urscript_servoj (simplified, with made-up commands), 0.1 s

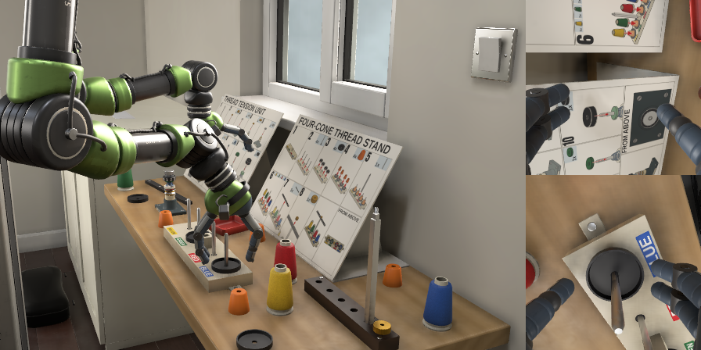R joints -41 -19 102 -36 -64 -111, 330 -79 56, -2 1 -100, -95 30 2, 71, tips 0 -45 145, 12 43 147, -12 43 147. L joints 15 -12 111 0 -99 -15, 463 300 152, 64 0 -76, -76 0 -64, 81, tips 0 50 146, 12 -48 147, -12 -48 147. Torso joints 726. Base. Camera 28 -1095 513, 33 90 -27, 94 -34 1
right: servoj([-0.7095, -0.3390, 1.7815, -0.6248, -1.1237, -1.9427])
right: rq_move(112)
right: set_thumb([0.000, -0.045, 0.145])
right: set_index([0.012, 0.043, 0.147])
right: set_middle([-0.012, 0.043, 0.147])
left: servoj([0.2646, -0.2111, 1.9355, -0.0004, -1.7213, -0.2663])
left: rq_move(91)
left: set_thumb([0.000, 0.050, 0.146])
left: set_index([0.012, -0.048, 0.147])
left: set_middle([-0.012, -0.048, 0.147])
set_torso([0.726])
set_base([0.000, 0.000, 0.0000])

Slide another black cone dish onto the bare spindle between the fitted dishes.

right: servoj([-0.6792, -0.3731, 1.8420, -0.6616, -1.2520, -1.8279])
right: rq_move(108)
right: set_thumb([0.000, -0.046, 0.146])
left: set_index([0.012, -0.049, 0.147])
left: set_middle([-0.012, -0.049, 0.147])
